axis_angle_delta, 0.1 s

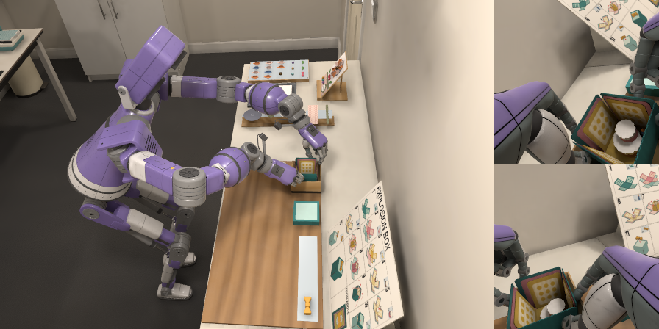R 636 -131 89, 40 47 -79, 76 -65 0, 13, tips 15 27 125, 15 66 125, 6 44 74, -10 40 66. L 709 -60 93, 7 -8 -99, -75 65 -10, 13, tips 15 -27 124, 15 -66 126, 6 -44 74, -10 -40 67. Base. Camera 597 -1232 1269, -8 70 -71, 100 2 -10

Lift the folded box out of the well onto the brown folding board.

right position: 0.3 0.2 0.1; gripper: 1.3; thumb: 0.0 0.0 -0.1; index: -0.1 0.0 0.0; middle: 0.0 0.0 0.0; ring: 0.0 0.0 0.0
left position: -0.3 -0.3 0.0; thumb: 0.0 0.0 0.0; index: 0.1 0.0 0.0; middle: 0.0 0.0 0.0; ring: 0.0 0.0 0.0
base: 0.0 0.0 0.0
